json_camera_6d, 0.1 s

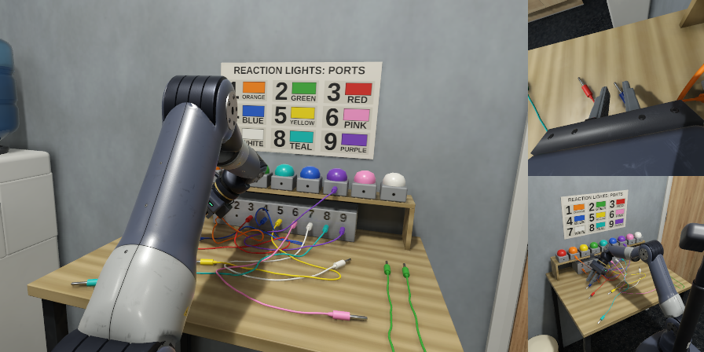R -191 126 899, -69 67 26, 18 -19 97, 26. Base. Camera 1175, 3 -98 -20
{"arm": {"position": [-0.191, 0.126, 0.899], "rotation": [-0.697, -0.717, -0.014, 0.176, -0.190, 0.966], "gripper": 0.026}, "base": [0.000, 0.000, 0.000]}

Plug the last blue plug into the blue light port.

{"arm": {"position": [-0.188, 0.126, 0.900], "rotation": [-0.701, -0.713, -0.032, 0.150, -0.191, 0.970], "gripper": 0.026}, "base": [0.000, 0.000, 0.000]}
